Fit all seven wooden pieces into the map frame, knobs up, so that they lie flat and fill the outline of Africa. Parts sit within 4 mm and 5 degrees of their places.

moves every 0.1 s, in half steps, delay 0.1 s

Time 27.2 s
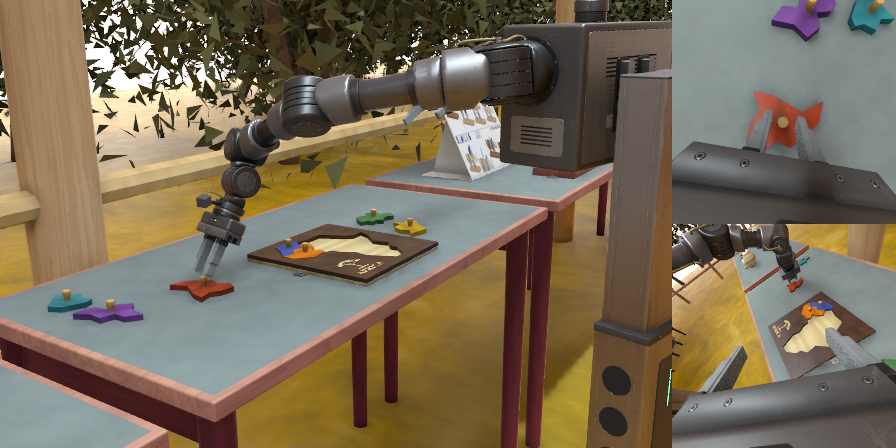C515 R553557725437547438441522577110e656544768 L423627632460585465434500575032e484536617

L501520502
hold
L501500497
L501500497500500500468
hold
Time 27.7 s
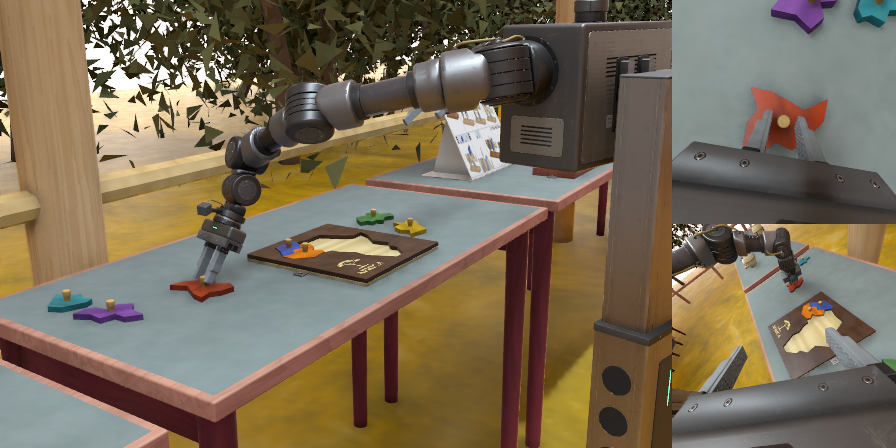C515 R553557726437547438441522577110e656544768 L423631632460585465434500575032e485540619

hold
hold
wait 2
L500486500
L503470501
L508444503500502500500
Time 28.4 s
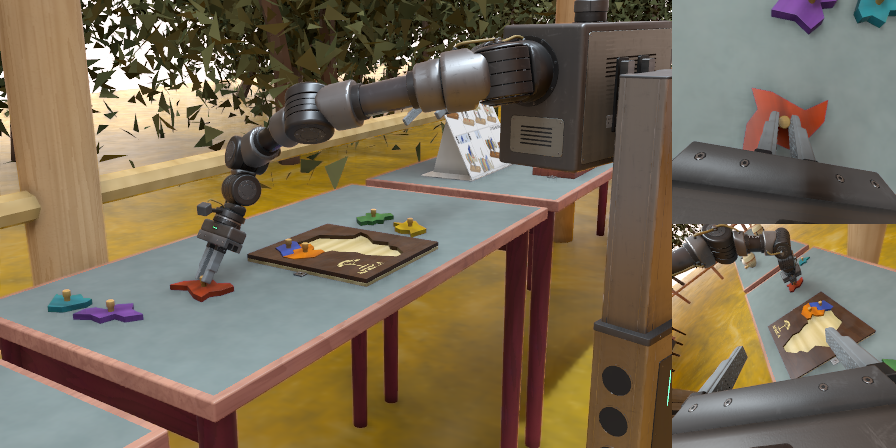C515 R553557726437547438441522577110e656544768 L423630632460585465434500575016e485539619

L516430509500506500500
L532430516500518500500
L545446521500530500500
L546466525500538500500
L542482525500538500500
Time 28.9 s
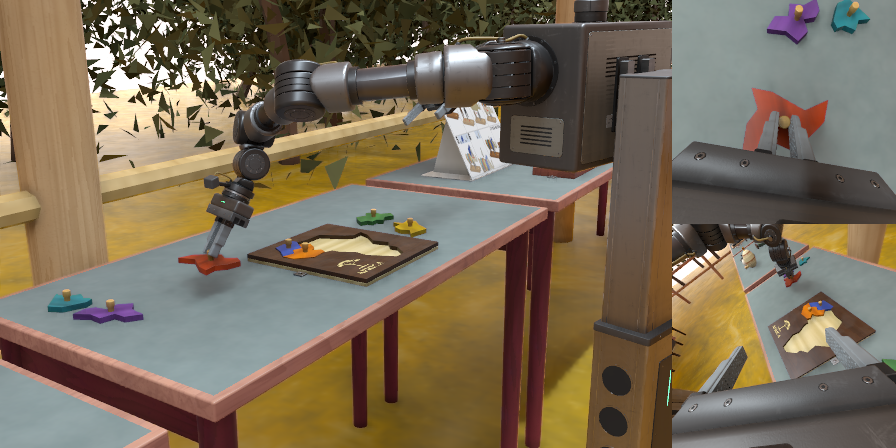C515 R553557726437547438441522577110e656544768 L428616635456585470444500583016e481527609

L536494522499540498500
L536496522499540498500e493482466
L536498522500538500500e496484472
L538498522500538500500
L538500522500540500500
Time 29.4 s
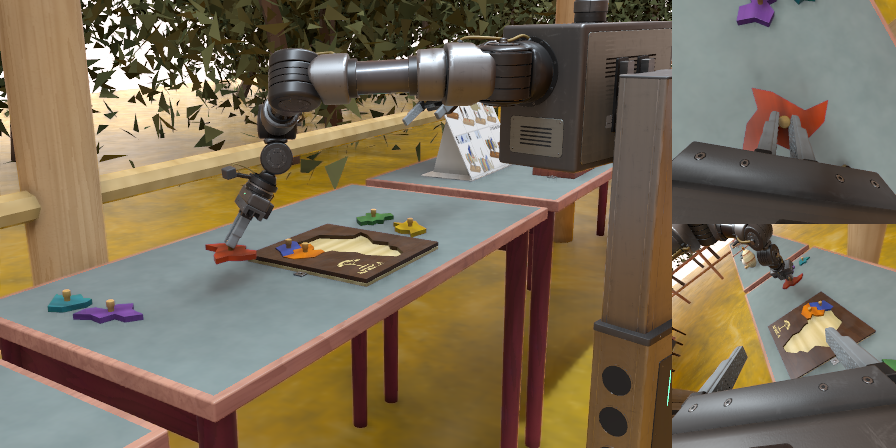C515 R553557726437547438441522577110e656544768 L438613641449585487475500597016e479522600

L539500524500540500500
L536500522500540500500
L537500524500540500500
L537500524500540500500
L540500525500538500500
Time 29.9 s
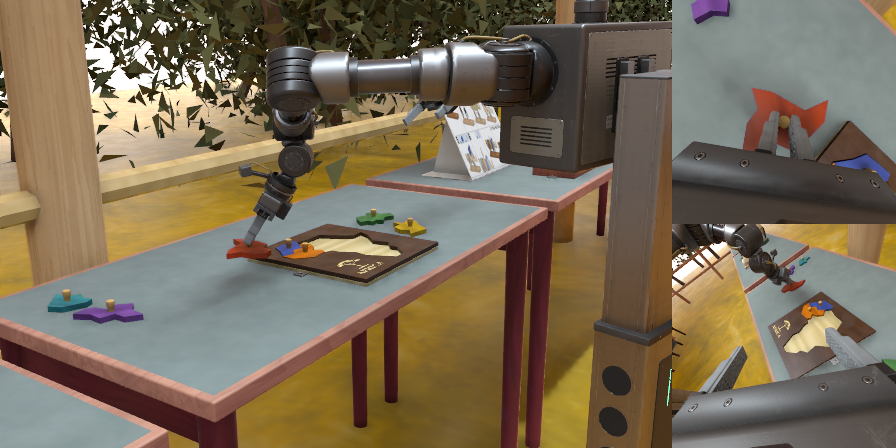C515 R553557726437547438441522577110e656544768 L448613647447585505510501599016e479521592

L539498524502538499500
L540500525501540497500
L538500526499540498500
L539500528500540500500e500496483
L538498526500538500500
